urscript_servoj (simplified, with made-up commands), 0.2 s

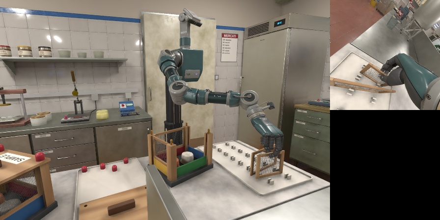R joints 53 20 -56 60 17 -62 57, 728 -135 106, 6 -2 -100, 96 -29 6, 2, tips 15 39 125, 24 56 126, 6 55 126, -10 40 63, -22 40 57. Torso joints 891. Base. Camera 1026 -809 406, -82 53 -19, 55 84 -2
servoj([0.9190, 0.3437, -0.9768, 1.0556, 0.3047, -1.0802, 0.9905])
rq_move(249)
set_thumb([0.015, 0.039, 0.125])
set_index([0.024, 0.056, 0.126])
set_middle([0.006, 0.055, 0.126])
set_ring([-0.010, 0.040, 0.063])
set_little([-0.022, 0.040, 0.057])
set_torso([0.891])
set_base([0.000, 0.000, 0.0000])

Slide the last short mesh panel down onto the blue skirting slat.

servoj([0.9360, 0.3579, -0.9636, 1.1007, 0.3207, -1.1286, 0.9767])
rq_move(254)
set_thumb([0.016, 0.045, 0.123])
set_index([0.023, 0.054, 0.125])
set_middle([0.006, 0.052, 0.125])
set_ring([-0.010, 0.040, 0.061])
set_little([-0.021, 0.040, 0.056])
